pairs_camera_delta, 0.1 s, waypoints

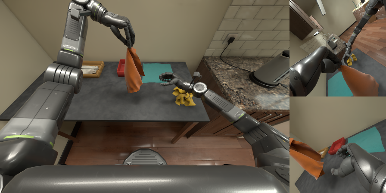R 107 -105 617, -98 11 17, 2 -80 60, 52, tips 15 13 124, 21 80 125, 4 80 126, -13 81 121, -27 83 109. L -73 -241 452, 37 61 70, -91 10 40, 0, tips 12 -45 124, 22 -49 125, 2 -52 126, -13 -47 121, -28 -48 109. Base. Head 0 53. Camera 593, 0 -60 -80

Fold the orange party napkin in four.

R: position x=-13 y=-18 z=-2 rotation rx=+0.2 ry=+0.1 rz=-0.9 grip=-9 thumb thumb_x=+0 thumb_y=+10 thumb_z=-1 index index_x=+0 index_y=-5 index_z=+0 middle middle_x=+0 middle_y=-2 middle_z=-1 ring ring_x=+0 ring_y=-6 ring_z=+0 little little_x=+0 little_y=-6 little_z=+0 | L: position x=+1 y=+0 z=+0 thumb thumb_x=+8 thumb_y=-33 thumb_z=-19 index index_x=-3 index_y=+20 index_z=-10 middle middle_x=+3 middle_y=+11 middle_z=-6 ring ring_x=+0 ring_y=+0 ring_z=+0 little little_x=+0 little_y=+0 little_z=+0 | base forward=+1 left=+0 turn_left=+0.0
